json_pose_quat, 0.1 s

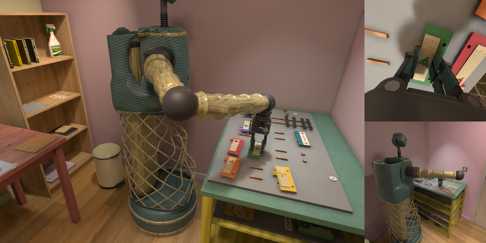R 618 -329 42, 0 0 -100, -99 16 0, 31. Base. Camera 470 -1342 632, -20 88 -43, 97 23 0
{"arm": {"position": [0.618, -0.329, 0.042], "rotation": [0.001, -0.648, 0.761, 0.002], "gripper": 0.031}, "base": [0.000, 0.000, 0.000]}

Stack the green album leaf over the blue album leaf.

{"arm": {"position": [0.618, -0.329, 0.057], "rotation": [0.002, -0.648, 0.762, 0.000], "gripper": 0.022}}
